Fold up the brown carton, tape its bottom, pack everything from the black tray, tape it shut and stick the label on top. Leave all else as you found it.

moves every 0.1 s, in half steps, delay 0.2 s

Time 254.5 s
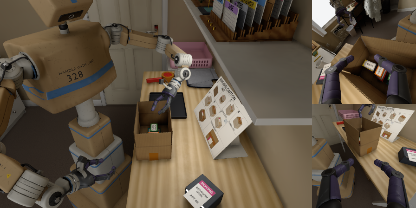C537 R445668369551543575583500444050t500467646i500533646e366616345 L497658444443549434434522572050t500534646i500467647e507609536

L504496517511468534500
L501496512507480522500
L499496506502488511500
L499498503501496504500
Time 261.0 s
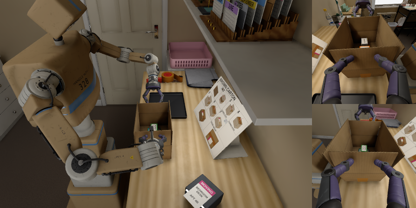C537 R491677416499549587600500501051t500466646i500533646e440631342 L492676480501550413400500499050t500534646i500467646e443637564

R498520548478502498500t500501501 L498520454522502500500
R498528542478502498500 L496528458522500500500
R496536538478502500500 L496536462522500500500
R496540532478502500500 L496542470522502500500i500500501
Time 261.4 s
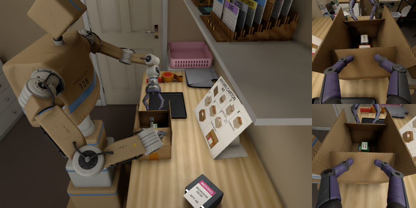C537 R491681426500562579600500501051t500466646i500533646e444632348 L492680471500562422400500500050t500534646i500467646e449636556

R498542524478500500500t500501500 L496542478522502500500
R498538514480500498500 L496538486520500500500
R498528508486502498500 L498528492514500500500
R496518504492502498500 L496518496508500500500
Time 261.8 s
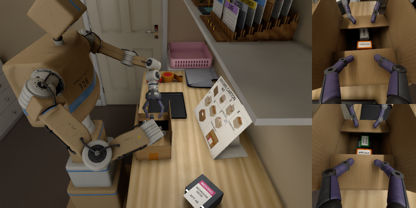C537 R491689431499573568600501501050t500466647i500533646e448633354 L491689465500573432400500500050t500534646i500467646e452636549

R498508502
R498502502498500500500
hold
hold
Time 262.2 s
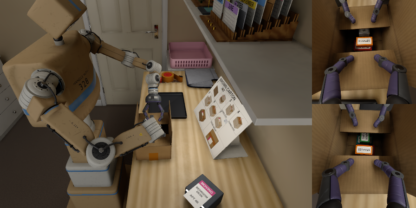C537 R491693431500576564600500500050t500467646i500533646e448633356 L491693465500576436400500500050t500533646i500467647e453636547

R496484496506500500500t500489499i500512500 L498494502498500500500t500490500i500511500
R496466490512500500500t500474499i500527500 L498486504496500500500t500488500i500512500
R498442474520500498500t500459496i500542497 L496472506492500500500t500488500i500513499
R504424464530498496500t500472499i500544493 L496462510488500500500t500498500i500503499
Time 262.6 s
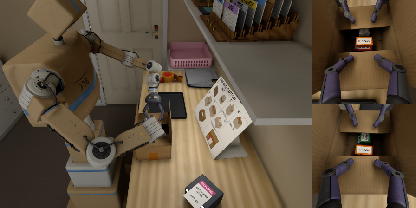C537 R491691431500575566600500500061t500460646i500538646e447633354 L492692465500576435400500500041t500528646i500471647e453636548

R518420472536494490500t500489500i500533491 L496458516486500500500t500490496i500518494
R534422490540488480500t500499501i500505499 L496458520484500500500t500480491i500531486
R552430518540482468500t500501501i500493503 L498460526484500500500t500474488i500537480
R562436540538478460500i500488505 L500462532484500500500t500482492i500525486
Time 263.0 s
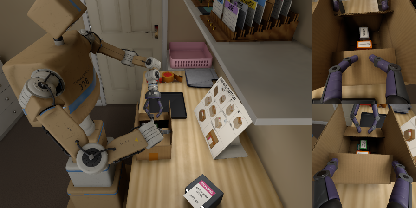C537 R494676426501559580600495503126t500428645i500583642e444630347 L491684467501570429400501500014t500516644i500486644e451636553

R562438550534474456500t500501500i500492503 L502462532484500500500t500488496i500515494
R544448544524478464500t500501500 L502468524484500500500t500509505i500489507
R518470524510488480500 Li500487507
Li500488505
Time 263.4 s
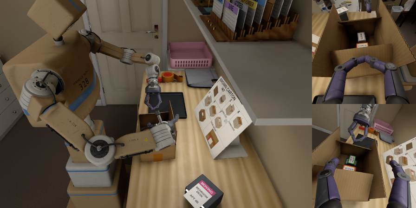C537 R507663434499536593593465514126t500429646i500572646e454624357 L492677473501562422400501499000t500508642i500497641e448635560

hold
hold
hold
R502492504502498496500 L498494504498500500500
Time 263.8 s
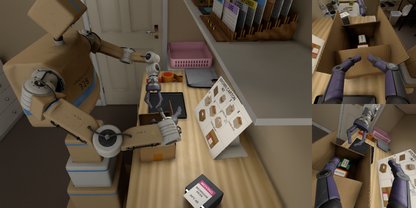C537 R508661435498534594590460516125t500429646i500570647e455623358 L492676473501560420400500499015t500517646i500485647e447635560

R506484510504494490500 L500490506496500498500
R510468524502482476500 L506478508488498496500
R508460538496470464500 L514468510482496494500
R500464538486462460500 L520462510478496492500
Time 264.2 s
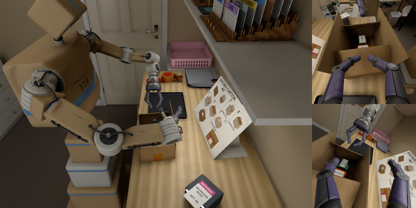C537 R509659437497533594588455519125t500429646i500570647e459619362 L493675474502558419400501499016t500517646i500484647e446636561

R486480532474460462500 L520460508476496492500
R478496526466462464500 L520460504478496492500
R474510524462462466500 L522462502480496492500
R474520520460464466500 L528466496486500490500
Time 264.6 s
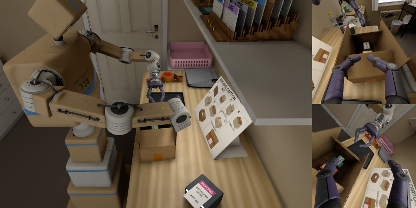C537 R509654444481550584560438550125t500429646i500570647e466603375 L498666476507543410400506495016t500517646i500484647e444637563

R474526518458468466500 L532472492494504492500
R472530516456470466500 L536476488506506490500
R470530514454472466500 L538482486514506490500
R466528512452476466500 L538484486518504488500
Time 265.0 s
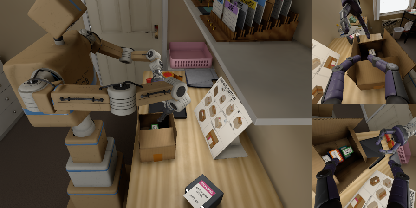C537 R505660448478574564533444576125t500429646i500570647e467594384 L504661475508537407401511496016t500517646i500484647e449633560

R460524508450482468500 L538488490520502486500
R454516504448486470500 L538490494522498484500
R448516502448488472500e490460568 L538490494520496484500
R452526498456492476500e488468570 L536494494518494482500
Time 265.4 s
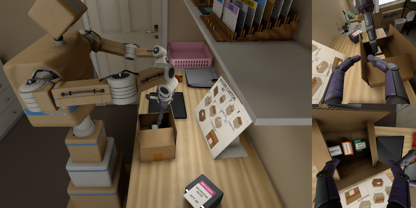C537 R499667449490595531508470595125t500429646i500570647e467588391 L513659473509548413402521501016t500517646i500484647e457624555

R460544496466496484500 L532496494518494482500
R474566496480498490500 L526502496516494484500
R488582496492500496500 L520512496512494486500
R496578494 L508522494508496492500
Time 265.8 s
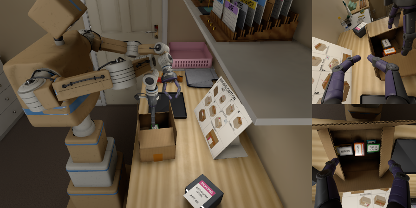C537 R490675449504600502501498600125t500429646i500570647e465587403 L521658472519557420405533501016t500517646i500484647e459621552

R498564496500500500500 L498528496504498496500
R496542496 L494526498
R496526498 L492518500
L494506498
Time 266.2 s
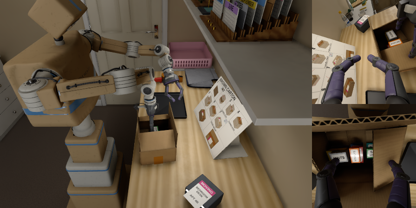C537 R490689448505600500501500600125t500429646i500571646e465596405 L523664472523560423407537501016t500517646i500484647e459623551

hold
R496502500
hold
hold
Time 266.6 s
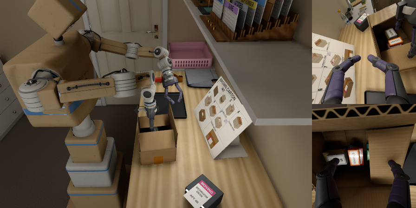C537 R490691448506600501501499600125t500429646i500570647e465597404 L523666472524559423407537501016t500517646i500484647e458624551

hold
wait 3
Ri500501500 L492500498
L486504498
L474508498
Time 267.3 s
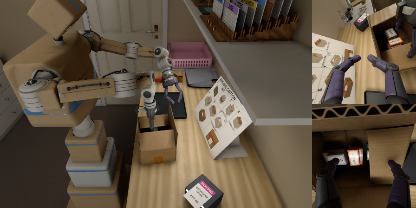C537 R490692448506600501501499600124t500429646i500570647e465597404 L522666472523560423407537501016t500517646i500484647e458624551

L466510500
L458510500
L454514500t500502501
L452518502t500506503
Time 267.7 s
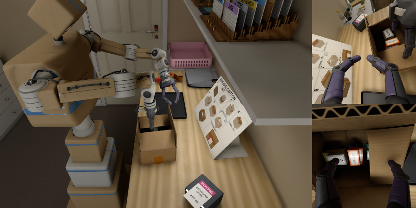C537 R490692448506600501501499600125t500429646i500570647e465597404 L517668472524559423407538500011t500512644i500484647e454628555

L452524500t500511505
Ri500499500 L450532498t500517506
L454538496t500522508
Ri500497501 L460540496t500529511
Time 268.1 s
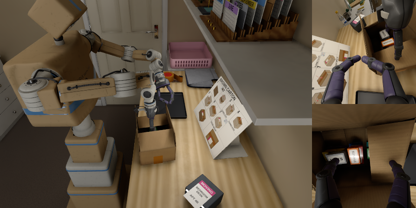C537 R490692449505600501500499600126t500429646i500573646e465597405 L510669472525558423408539499000t500499638i500484647e449633560

Ri500495501 L468540498t500535513
Ri500494502 Lt500543515
R498500496 L472536500t500548515
Ri500493503 Lt500553515
